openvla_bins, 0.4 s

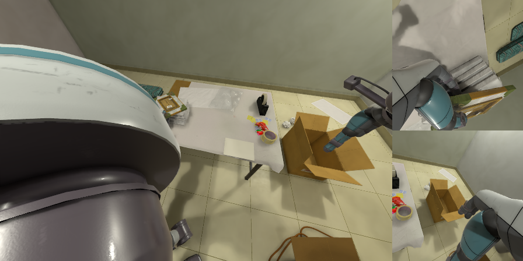R 462 23 410, 0 61 79, 88 -38 29, 119, tips 21 -14 152, 30 130 154, 6 130 155. L -226 -112 951, 13 -89 43, -2 -44 -90, 38, tips 21 -29 153, 29 -87 155, 6 -88 154. Camera 790, 0 -61 -79

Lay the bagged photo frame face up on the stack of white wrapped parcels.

128 128 128 128 128 128 255 128 128 128 128 128 128 128 128 128 128 131 126 128 128 128 91 128 128 128 128 129 128 128 128 128
